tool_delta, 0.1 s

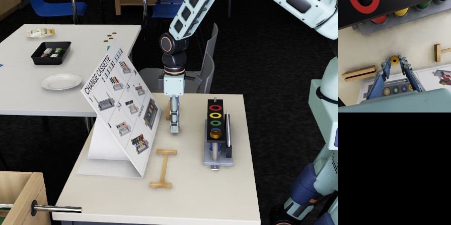R 8 719 1335, 0 100 0, -8 0 -100, 29. Base. Camera 1548, -1 45 89, 100 2 0

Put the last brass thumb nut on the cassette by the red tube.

R500500467500500500491
